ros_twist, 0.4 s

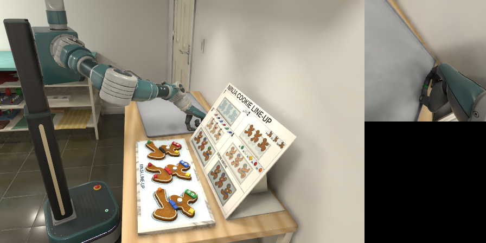R 511 -422 4, -5 -20 -98, 98 -22 -1, 2, tips 18 33 107, 19 57 109, 6 43 66, -9 41 59, -21 40 53. Base. Camera -67 -1187 554, 48 74 -46, 85 -52 5

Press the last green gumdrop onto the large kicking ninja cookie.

twist: {linear: {x: -0.066, y: 0.027, z: 0.082}, angular: {x: 0.00, y: 0.01, z: 0.28}}
gripper: {position: 0.000}
thumb: {thumb_x: 0.000, thumb_y: 0.000, thumb_z: 0.000}
index: {index_x: 0.000, index_y: 0.000, index_z: 0.000}
middle: {middle_x: 0.000, middle_y: 0.002, middle_z: -0.003}
ring: {ring_x: -0.001, ring_y: 0.002, ring_z: -0.002}
little: {little_x: 0.000, little_y: 0.003, little_z: -0.002}
cmd_vel: {linear: {x: 0.000, y: 0.000}, angular: {z: 0.000}}
